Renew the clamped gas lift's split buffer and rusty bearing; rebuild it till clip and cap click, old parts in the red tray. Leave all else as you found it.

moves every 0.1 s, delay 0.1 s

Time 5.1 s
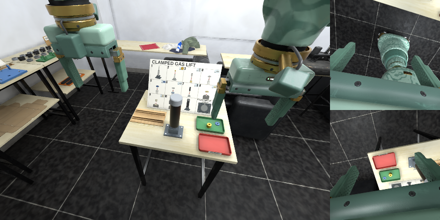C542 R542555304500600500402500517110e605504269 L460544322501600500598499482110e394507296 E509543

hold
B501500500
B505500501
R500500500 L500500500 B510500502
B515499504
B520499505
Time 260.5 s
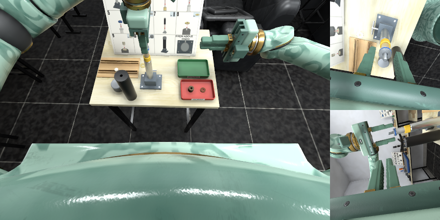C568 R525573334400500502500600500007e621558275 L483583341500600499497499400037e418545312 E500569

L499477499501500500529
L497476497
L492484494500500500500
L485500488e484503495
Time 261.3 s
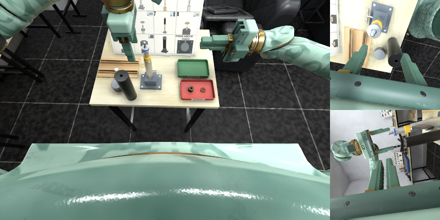C568 R525573334400500502500600500007e621558275 L471583331500600500497500400066e404546307 E500569

L472528476
L478522481
L485515487e486514486
L492507493500501500500
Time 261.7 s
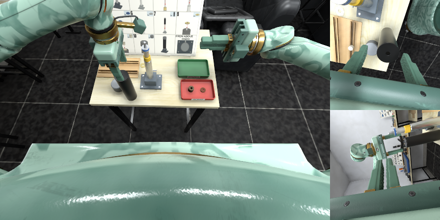C568 R525573334400500502500600500007e621558275 L462593324500600500497500400066e395553300 E500569

hold
hold
hold
hold
L500503499
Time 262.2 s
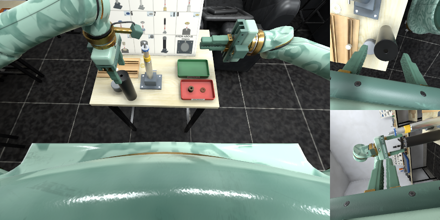C568 R525573334400500502500600500007e621558275 L461594323500600500496500400066e394554299 E500569

L499508498
L499515498
L499519498
L500519499
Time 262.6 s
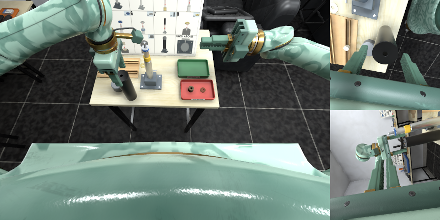C568 R525573334400500502500600500007e621558275 L461600323500600500496500400066e394558297 E500569

L500515499
L500509500
hold
hold
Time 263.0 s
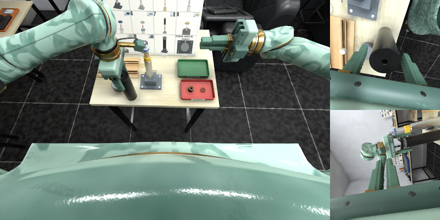C568 R525573334400500502500600500007e621558275 L461604323500600500496500400066e394562296 E500569

hold
L500499499500500500460
L500499499500500500460
L500499500500500500460
L500499500500500500490
